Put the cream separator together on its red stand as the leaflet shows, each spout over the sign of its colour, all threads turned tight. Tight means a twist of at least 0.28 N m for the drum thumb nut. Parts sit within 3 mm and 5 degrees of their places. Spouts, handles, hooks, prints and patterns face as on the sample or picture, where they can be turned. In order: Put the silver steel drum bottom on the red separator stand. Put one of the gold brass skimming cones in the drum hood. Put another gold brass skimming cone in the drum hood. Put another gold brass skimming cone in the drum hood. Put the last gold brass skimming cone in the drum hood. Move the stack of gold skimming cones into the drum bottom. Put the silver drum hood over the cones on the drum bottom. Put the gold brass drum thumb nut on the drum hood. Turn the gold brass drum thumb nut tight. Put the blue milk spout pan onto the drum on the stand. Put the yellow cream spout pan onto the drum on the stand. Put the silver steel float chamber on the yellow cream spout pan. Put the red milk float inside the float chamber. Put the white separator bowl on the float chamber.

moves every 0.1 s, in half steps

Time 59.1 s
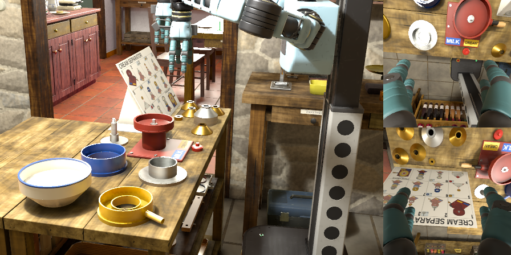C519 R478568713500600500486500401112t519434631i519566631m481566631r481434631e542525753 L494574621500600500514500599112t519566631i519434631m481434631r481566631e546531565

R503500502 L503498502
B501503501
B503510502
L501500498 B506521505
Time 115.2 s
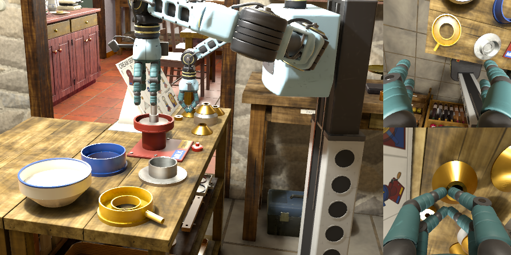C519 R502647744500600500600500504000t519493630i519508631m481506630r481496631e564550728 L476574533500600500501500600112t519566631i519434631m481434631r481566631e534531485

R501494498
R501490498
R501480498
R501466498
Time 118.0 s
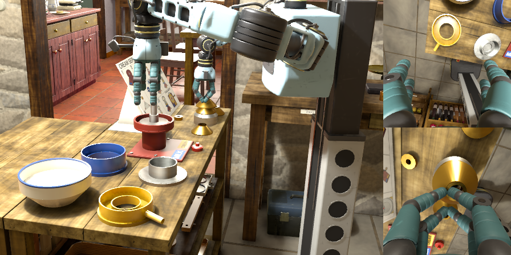C519 R517629719498600499600502504000t519493630i519507631m481506630r481496631e588543726 L476574533500600500501500600112t519566631i519434631m481434631r481566631e534531485

R503522500
R503516500
R501512498
R501508498
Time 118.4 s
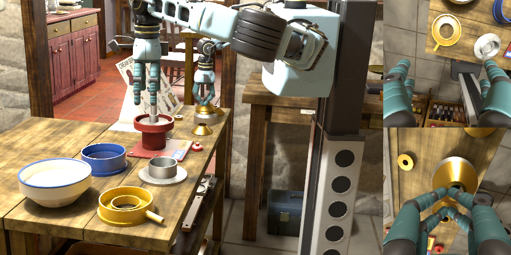C519 R517632719498600500600503504000t519493630i519507631m481506630r481496631e586543726 L476574533500600500501500600112t519566631i519434631m481434631r481566631e534531485

hold
hold
hold
hold
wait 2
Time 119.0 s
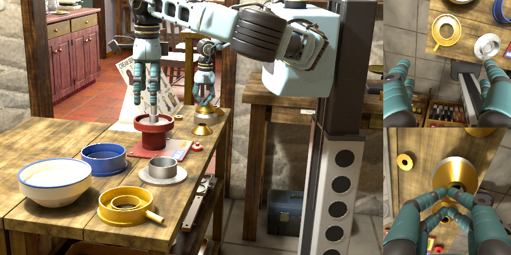C519 R517633719497600500600503504000t519493630i519507631m481506630r481496631e586543727 L476574533500600500501500600112t519566631i519434631m481434631r481566631e534531485

R503500500
hold
hold
Rt500512495i500477487m500481489r500520488
Rt500504499i500492497m500493497r500507497
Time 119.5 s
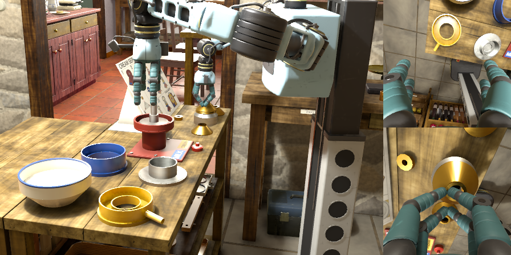C519 R517633719497600500600503504000t519492630i519507631m481506630r481496631e586543727 L476574533500600500501500600112t519566631i519434631m481434631r481566631e534531485

Rt500499500i500501500m500501500r500499500
Rt500497500i500503500m500503500r500497500
Rt500495500i500505500m500505500r500495500
Rt500493500i500507499m500506500r500492500
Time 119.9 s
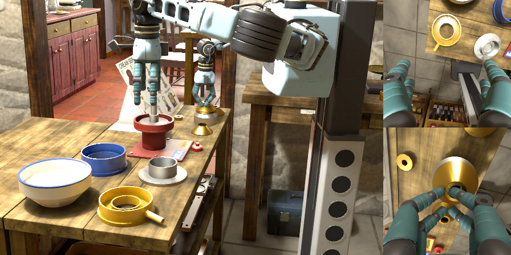C519 R517633719498600500600502504007t519488630i519511632m481510631r481492631e586543727 L476574533500600500501500600112t519566631i519434631m481434631r481566631e534531485

Rr500492500
R501500498t500498501i500503500
Ri500501500
Rm500501500
Rm500501500
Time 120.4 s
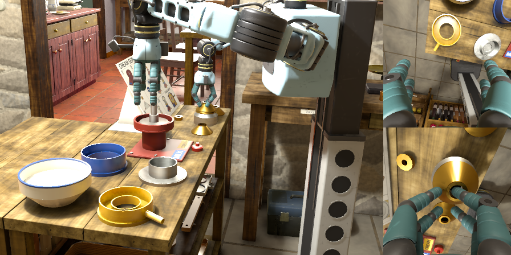C519 R517633719498600500600502504014t519485631i519515631m481514631r481485631e586543727 L476574533500600500501500600112t519566631i519434631m481434631r481566631e534531485

hold
R503498500
R503494500i500501500
R503488500
R502474501
R503462502
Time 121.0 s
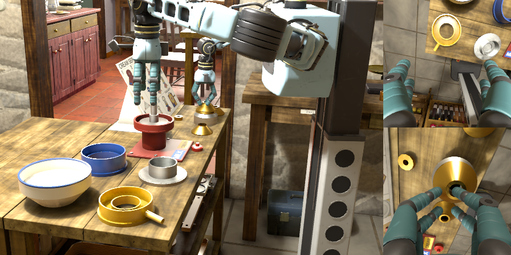C519 R517631719498600500600502504014t519485631i519515631m481515631r481485631e587543726 L476574533500600500501500600112t519566631i519434631m481434631r481566631e534531485

R505454514
R512454528
R520464551501500498500e530498492
R527482574e523500492
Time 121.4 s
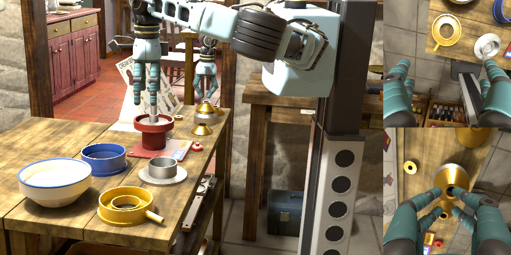C519 R519624724498600500600502504015t519485631i519516631m481515631r481485631e591541725 L476574533500600500501500600112t519566631i519434631m481434631r481566631e534531485

R535508595e516502495
R540534608500500497500e503504500
R538556607e493508502
R535572598502500497500
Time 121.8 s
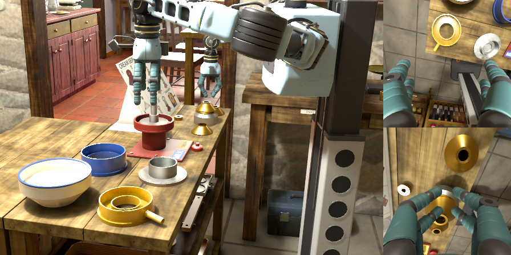C519 R524630741499600499600501504015t519485631i519516631m481515631r481485631e592542725 L476574533500600500501500600112t519566631i519434631m481434631r481566631e534531485

R529576578
R524572559
R517558542
R513544527
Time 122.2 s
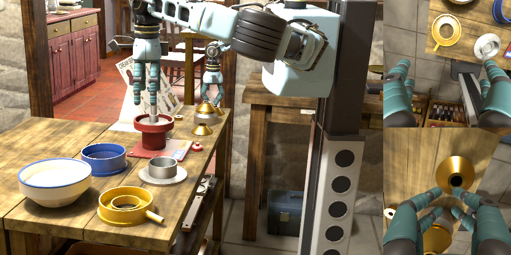C519 R528641750500600500600500504015t519485631i519516631m481515631r481485631e587544726 L476574534500600500501500600112t519566631i519434631m481434631r481566631e534531485

R508526516
hold
hold
hold
hold
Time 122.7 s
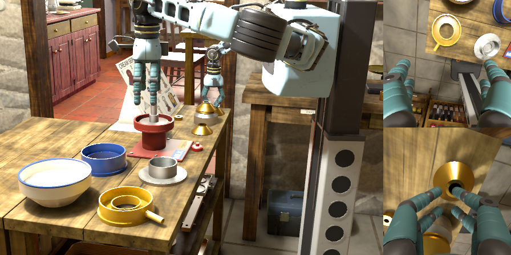C519 R528644752500600500600500504015t519485631i519516631m481515631r481485631e586544727 L476574533500600500501500600112t519566631i519434631m481434631r481566631e534531485

R500504497500502500500
R498512496
R498516496
R501516496
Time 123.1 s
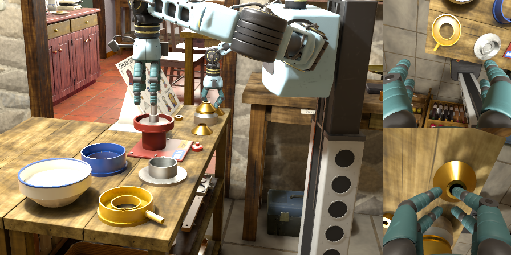C519 R528646752500600500600500503015t519485631i519516631m481515631r481485631e584545727 L476574534500600500501500600112t519566631i519434631m481434631r481566631e534531485

R501514498
hold
R501504498
hold
